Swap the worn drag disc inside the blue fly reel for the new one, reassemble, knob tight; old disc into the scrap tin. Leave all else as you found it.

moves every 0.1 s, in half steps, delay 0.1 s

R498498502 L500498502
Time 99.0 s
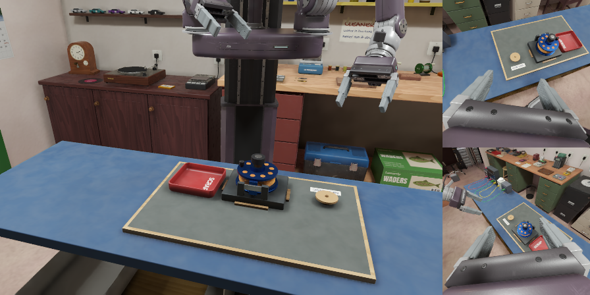C524 R509515457552549430424488436094e483423524 L588555439458573445427509568094e600450495

B501504494
B505515480
B511529462
R512500497 L508502497 B516541448
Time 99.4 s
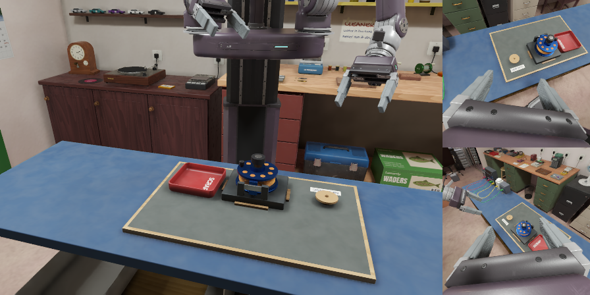C524 R508514457549549428422488439094e485423525 L586554436457573447430510570094e601450492

B518546441
B518546441
B515540448
B511529461
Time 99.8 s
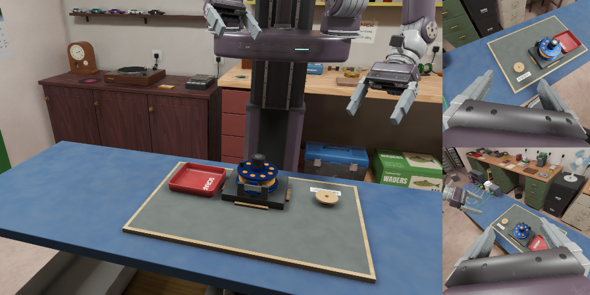C524 R514515453536550421413488453094e499423525 L587555418448573455443509581094e608450474

B506515480
hold
hold
hold
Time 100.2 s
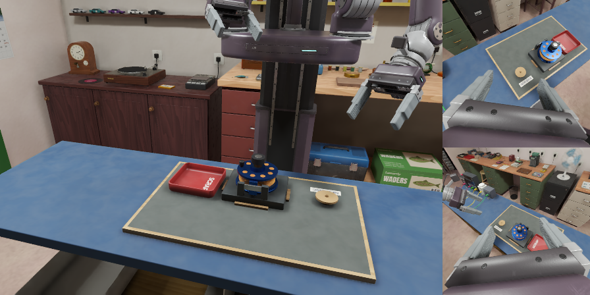C524 R513515452532549419410488458094e505423524 L584555414446573458447509584094e610450465

hold
hold
hold
hold
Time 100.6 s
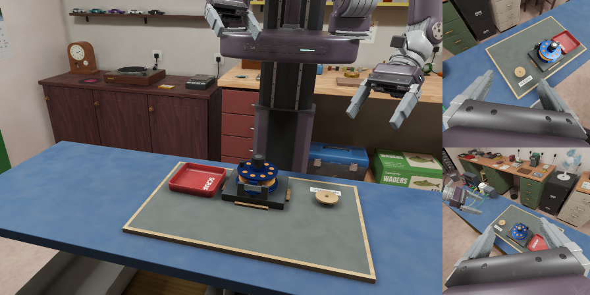C524 R513515452532549419410488457094e505423524 L585555414446573458447509584094e610450465

hold
R489512498503498501500 L487498505500504496500
R479530491505496502500 L477498507502508493500
R466552478510494503500 L462500506502516489500
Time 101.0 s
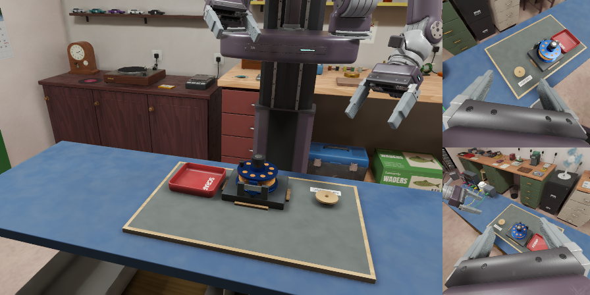C524 R512517451532551420411488456094e504423523 L583555414446574460449510585094e609450465

R455570470514492503500 L447502507503520484500
R446582465516492503500 L436502507503524480500
R442586466518492502500 L433500510502526478500
R442588466518492504500 L432500513502528478500
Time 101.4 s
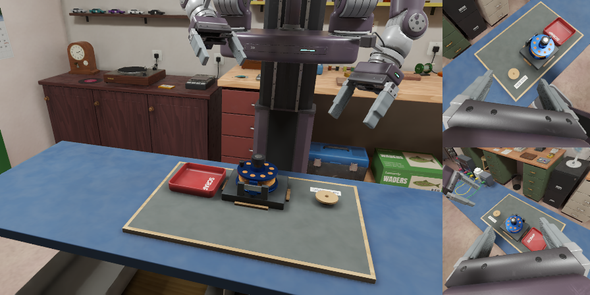C524 R502532444536559428414491450094e493431507 L571556415451581469464513592094e602447464

R443586468517492506500 L432500513503528480500
R443586468517490506500 L434500512503526480500
R442586466517490506500 L436500511503526480500
R445582467517492506500 L436500511505528479500
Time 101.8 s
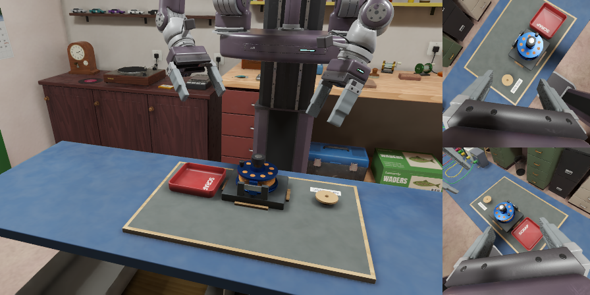C524 R490551437540569439418496442094e481444492 L557556418460589480486515598094e590445462

R450574470515494505500 L433498510505528479500
R461556476510496505500 L433498510503526480500
R475536486508498504500 L435498509503526480500
R489516493 L436498511503528480500
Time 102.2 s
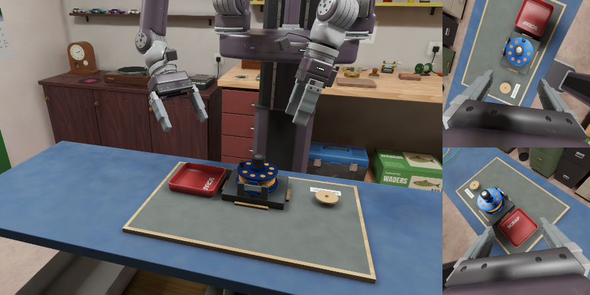C524 R480566430541576449421500438094e473458483 L542557419472596490508512599094e576442458

R498502501501500502500 L437498509503528480500
R501496502 L437496509503526480500
L439496508503526480500
L443498507501524480500
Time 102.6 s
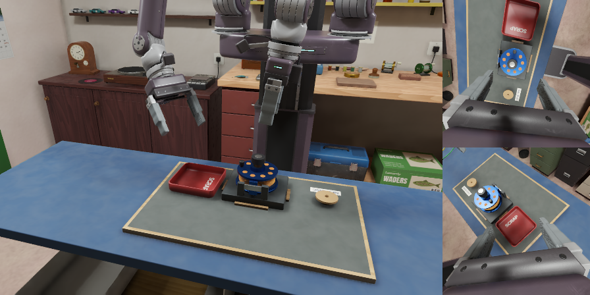C524 R479567430540576449422500438094e472460482 L528557421487599497530506595094e564446459

L447500507502522482500
L462498506501518487500
L478498504501512491500
L491498504
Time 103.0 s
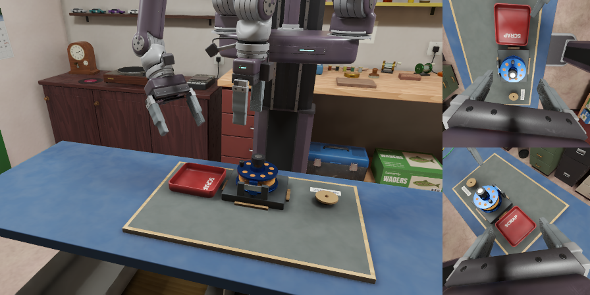C524 R479567430540576449422500438094e472460482 L518556422500600500544501590094e554453460

hold
L503498501
hold
hold
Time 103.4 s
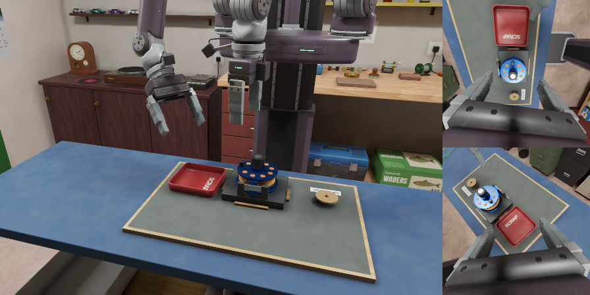C524 R479567430540576449422500438094e472460482 L517557422501600500545500589094e553454460

hold
hold
R505496502
L505496502
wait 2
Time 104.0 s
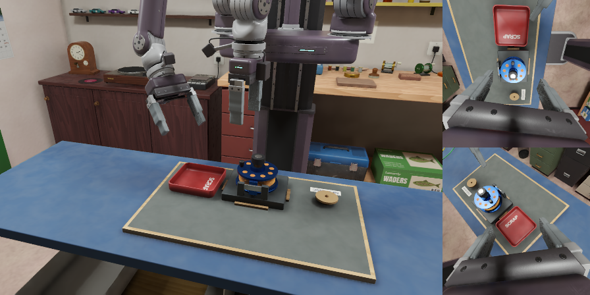C524 R480567430540576449422500438094e472459482 L517556422500600500545500589094e553454460

hold
L508508499500500500460
L515520494500500500460
L527538488500500500460
L535550480
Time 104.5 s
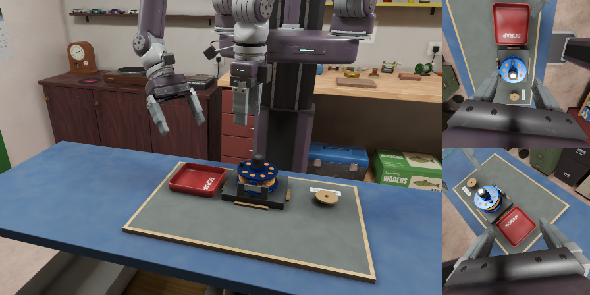C524 R479567430540576449422500438094e472459482 L518559421501600500545500589055e553455459

L535556480
L532556482
L520544490
L510530498
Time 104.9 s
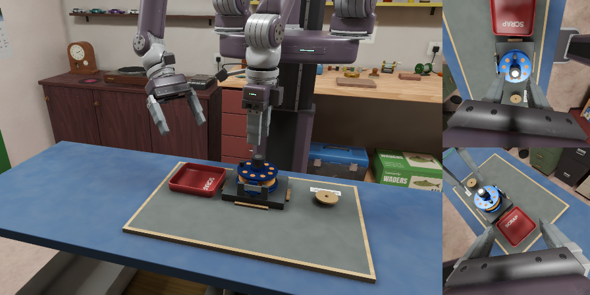C524 R480567430540576449422500438094e472459482 L525570417501600500545500589046e554462454

hold
L503502503
hold
hold
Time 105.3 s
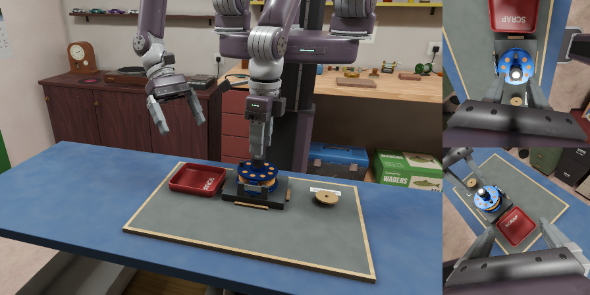C524 R479567430540576449422500438094e472459482 L526574417501600500545500589046e554465453

hold
L501508502501500502500
L499520503
L499524503
L501522502
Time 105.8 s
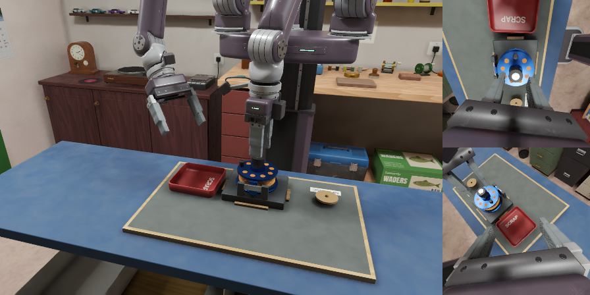C524 R480567430540576449422500438094e472459482 L526577417500600500545500589046e554466452

L503520501
L503518501
L503510501
hold
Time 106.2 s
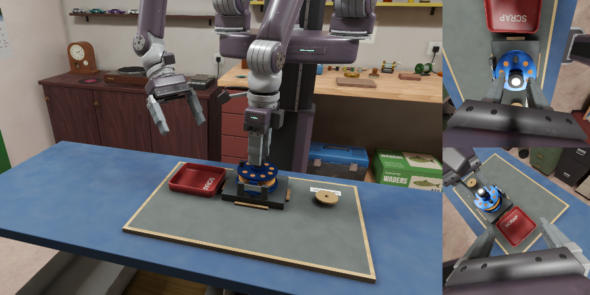C524 R479567430540576449422500438094e472459482 L525582417500600500545500589046e553471451

hold
L503498501500500500477
hold
hold
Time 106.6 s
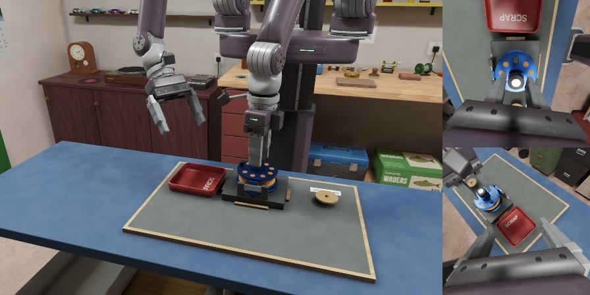C524 R480567430540576449422500438094e472459482 L525582417500600500545500589032e553471451

hold
L503498503500496500500
L503498503500488500500
L503498503500486500500
hold
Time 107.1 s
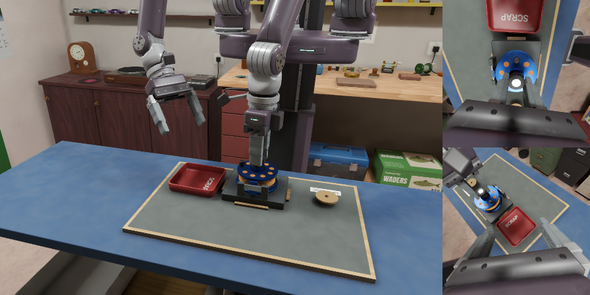C524 R479567430540576449422500438094e472459482 L525582417500600500542500591032e553471451

hold
L503498503500462500500
L503498503500424500500
L503498501500408500500
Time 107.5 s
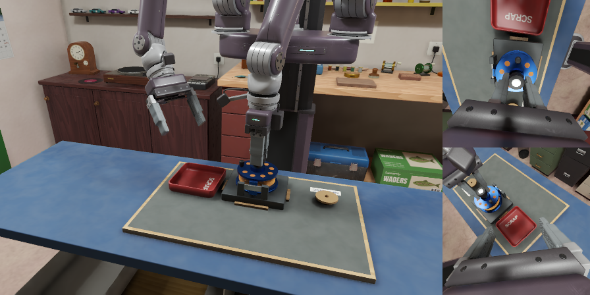C524 R479567430540576449422500438094e472459482 L525582417500600500529500596032e553471451

L503498501500406500500
L503498501500408500500
L503498501500422500511
L503498501500492500500
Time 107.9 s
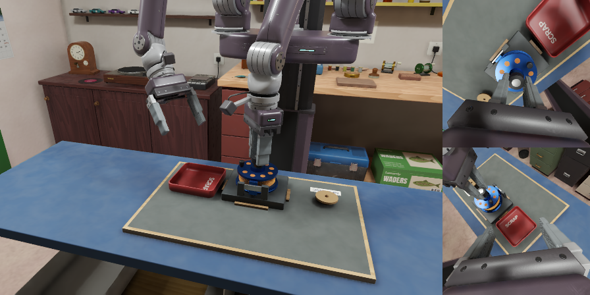C524 R479567430540576449422500438094e472459482 L525582417500600500462500593032e553471451

L503498501500566500500
L503498501500604500500
L503498501500610500500
L503498501500610500500
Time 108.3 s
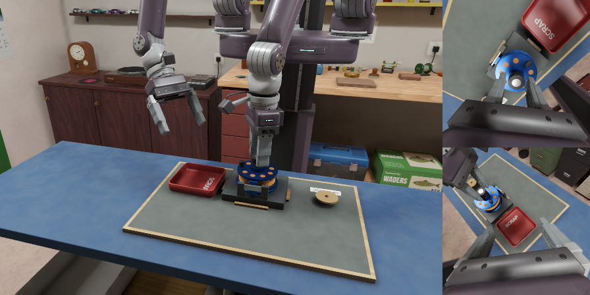C524 R480567430540576449422500438094e472459482 L525582417500600500500500600043e553471451

L503498501500612500500
L503498501500610500500
L503498503501610502500
L503498503501610502500
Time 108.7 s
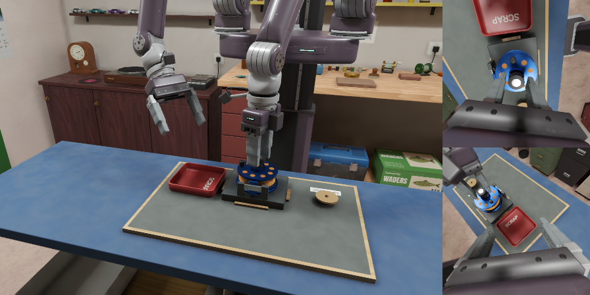C524 R479567430540576449422500438094e472459482 L525582417500600500566500575043e553471451

L503498501498610501500
L501498502498612501500
L501498502500612500500
L503498501500610500500
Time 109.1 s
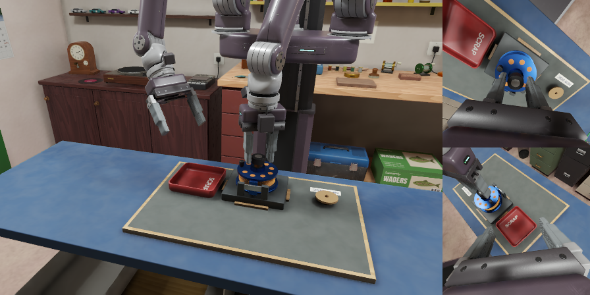C524 R480567430540576449422500438094e472459482 L525582417500600500600500503043e553471451

L503498501500610500500
L503498501498610501500
L503498501498610501500
L503498501500610500500
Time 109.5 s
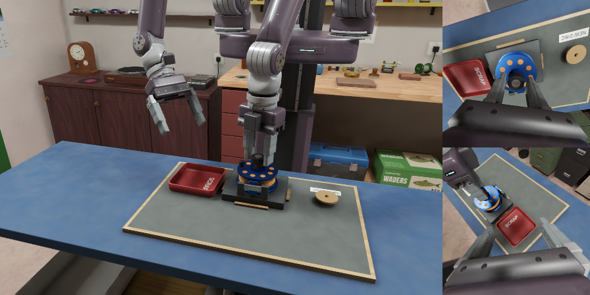C524 R480567430540576449422500438094e472459482 L525582417500600500562500422043e553471452

L503498501500612500500
L503498503500610500500
L503498501498610501500
L503498501498612501500
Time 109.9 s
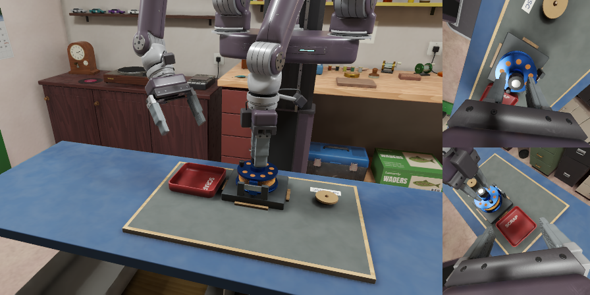C524 R479567430540576449422500438094e472459482 L525582417500600500495500400043e553471452

L503498501500612500500
L503498501500610500500
L503500503500610500500
L503498501498610501500
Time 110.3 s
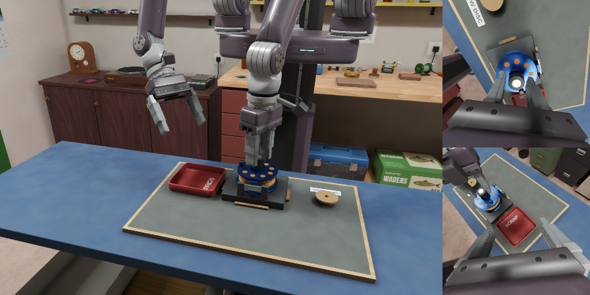C524 R480567430540576449422500438094e472459482 L525582417500600500423500436043e553471452

L503498501498610501500
L503498501500612500500
L503498501500596500480
L503498501501520502500
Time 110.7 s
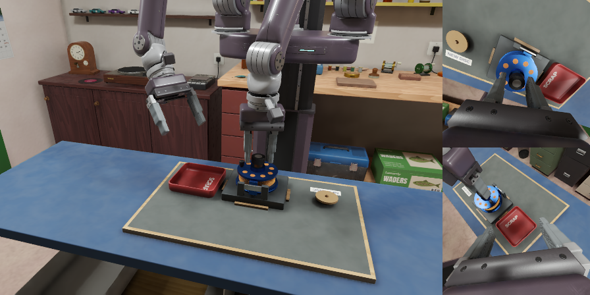C524 R480567430540576449422500438094e472459482 L525582417500600500401500512043e553471452

L505498502501436502500
L505498502500396500500
L505498502500388500500
L505498502500386500500
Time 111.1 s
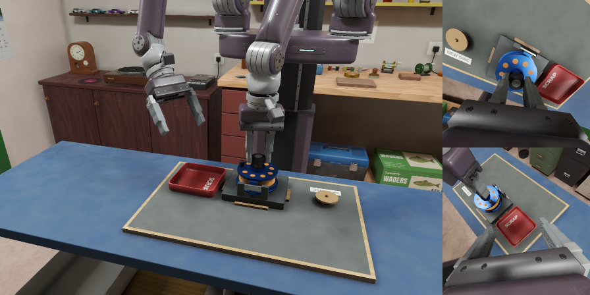C524 R479567430540576449422500438094e472459482 L525582417500600500401500489032e553471452

L505498502500388500500
L505498502500388500500
L505498502500388500500
L505498502500388500500
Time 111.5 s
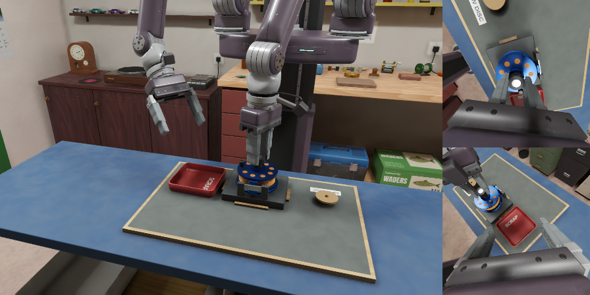C524 R479567430540576449422500438094e472459482 L525582417500600500441500419032e553471452

L505498502500388500500
L505498502500388500500
L505498502500388500500
L505498502500390500500
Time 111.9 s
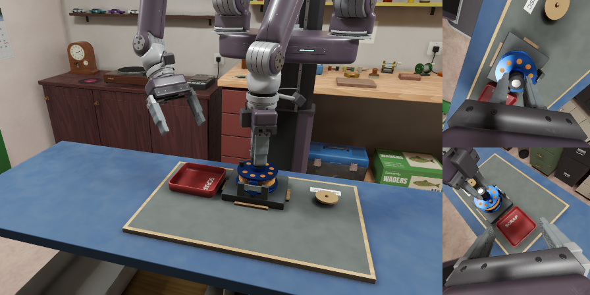C524 R479567430540576449422500438094e472459482 L525582417500600500529500404032e553471452

L505498502500390500500
L505498502500388500500
L505498502501386502500
L505498502501388502500
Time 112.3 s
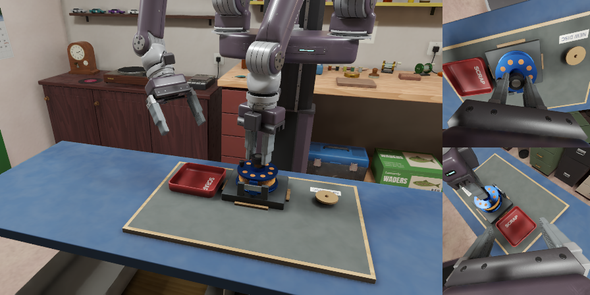C524 R479567430540576449422500438094e472459482 L525582417500600500590500456032e553471452

L505498502501388502500
L505498502501388502500
L505498502501388502500
L505498502501388502500
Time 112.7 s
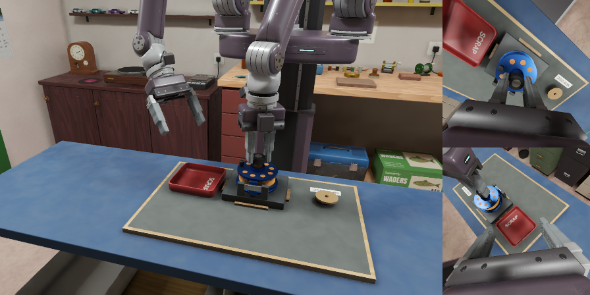C524 R479567430540576449422500438094e472459482 L525582417500600500594500535032e553471452

L505498502501388502500
L505498502501388502500
L505498502501388502500
L505498502501388502500
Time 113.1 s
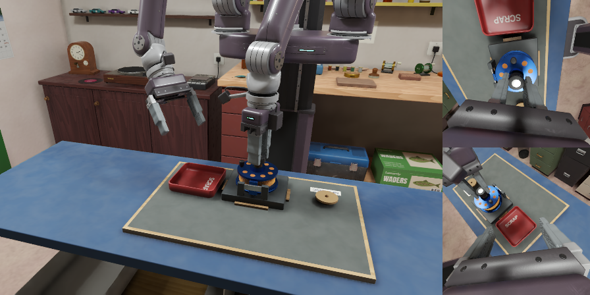C524 R479567430540576449422500438094e472459482 L525582417500600500537500593032e553471452

L505498502500388500500
L505498502500388500500
L505498502500396500500
L505498502500434500500
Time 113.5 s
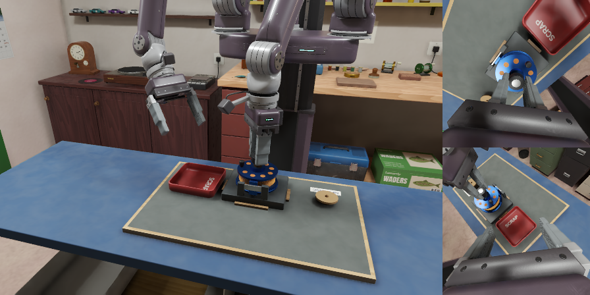C524 R479567430540576449422500438094e472459482 L525582417500600500467500594032e553471452

L505498502500474500500
hold
hold
L503498501
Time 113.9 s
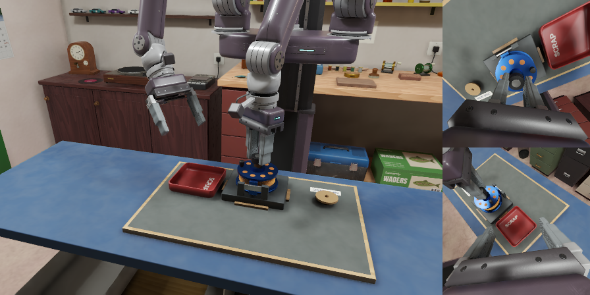C524 R479567430540576449422500438094e472459482 L525582417500600500441500581032e553471452

hold
hold
hold
L503498503500546500511
L505498502500592500500
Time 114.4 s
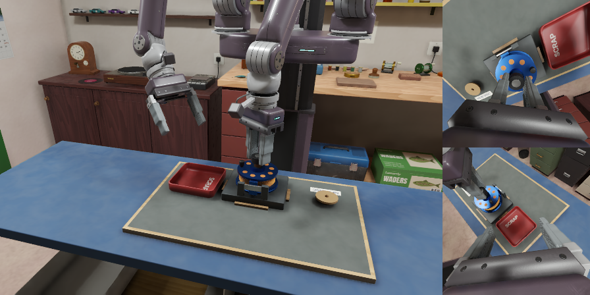C524 R480567430540576449422500438094e472459482 L525582417500600500444500583032e553472452

L504498500500608500500
L503498501501610502500
L503498501501610502500
L503498501498610501500
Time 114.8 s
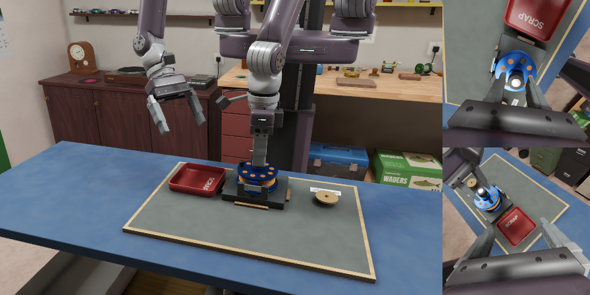C524 R480567430540576449422500438094e472459482 L525582417500600500521500598043e553472452

L503498501498610501500
L501498502500610500500
L503498501500610500500
L503498501500610500500
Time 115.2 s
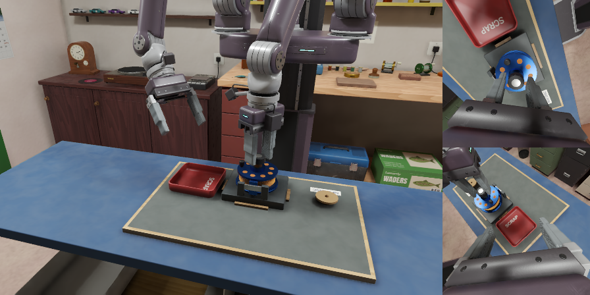C524 R479567430540576449422500438094e472459482 L525582417500600500590500543043e553472452

L503498501500612500500
L503498501500612500500
L503498503498612501500
L503498501498610501500
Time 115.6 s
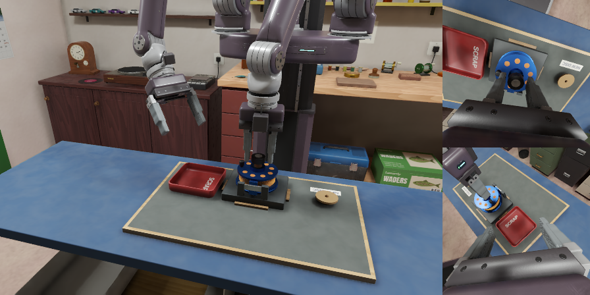C524 R479567430540576449422500438094e472459482 L525582417500600500593500462043e554472452

L503498501500610500500
L503498501500610500500
L503498501500610500500
L503498501500610500500
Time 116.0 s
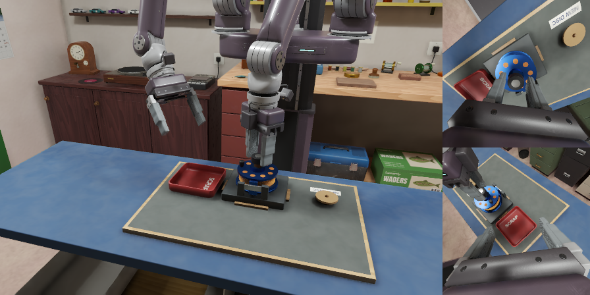C524 R479567430540576449422500438094e472459482 L525582417500600500535500406043e554472452

L503498503500610500500
L503498503498610501500
L503498501498610501500
L503498501500612500500
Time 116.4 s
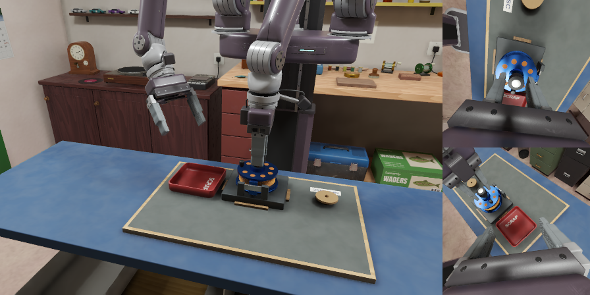C524 R479567430540576449422500438094e472459482 L525582417500600500465500406043e554472452

L503500501500612500500
L503500501500610500500
L503498503498610501500
L501498504499610503500
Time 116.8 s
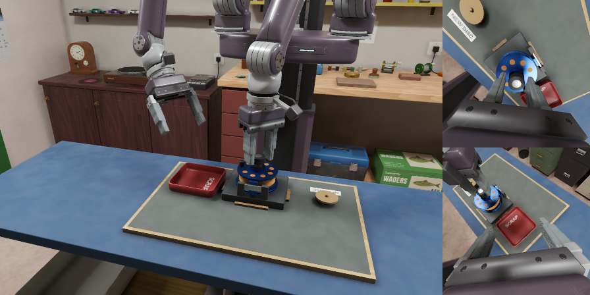C524 R479567430540576449422500438094e472459482 L525582417500600500404500472043e554472453

L501498502500610500500
L502498499500596500480
L503498501500520500500
L503498501500438500500
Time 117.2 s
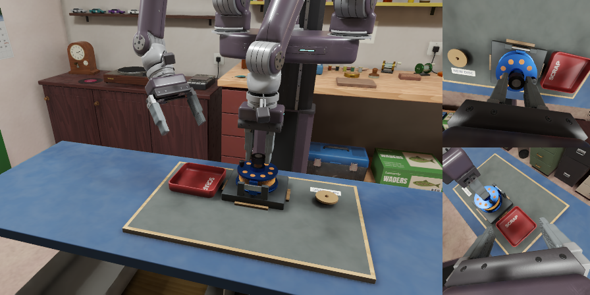C524 R479567430540576449422500438094e472459482 L525582417500600500405500531032e553472453

L504498500500396500500
L504498500500388500500
L504498500500388500500
L504498500500388500500
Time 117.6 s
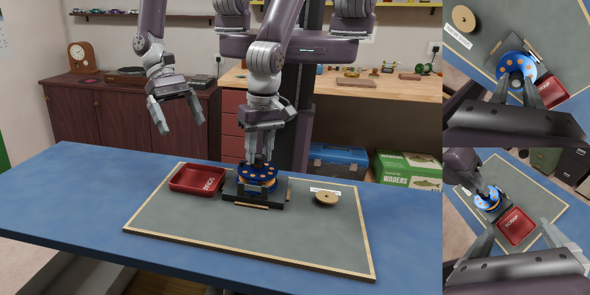C524 R479567430540576449422500438094e472459482 L525582417500600500409500459032e554472453

L504498500500390500500
L505498502500390500500
L505498502502390499500
L505498502502390499500
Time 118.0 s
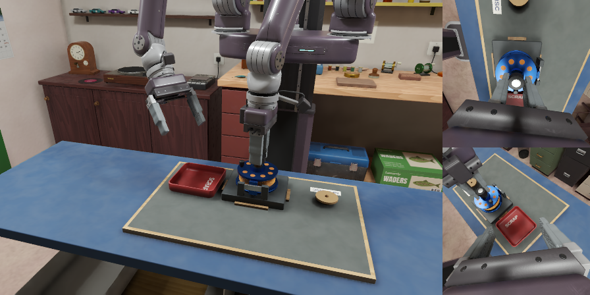C524 R479567430540576449422500438094e472459482 L525582417500600500478500402032e554472453

L505498502502390499500
L505498502502388499500
L505498502503390501500
L505498502503390501500
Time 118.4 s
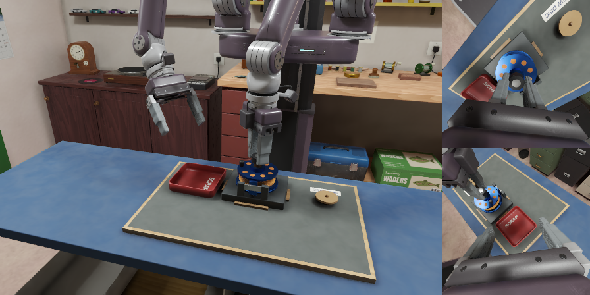C524 R479567430540576449422500438094e472459482 L525582417500600500548499412032e554472453

L505498502503388501500
L505498502501390502500
L505498502501390502500
L505498502501390502500
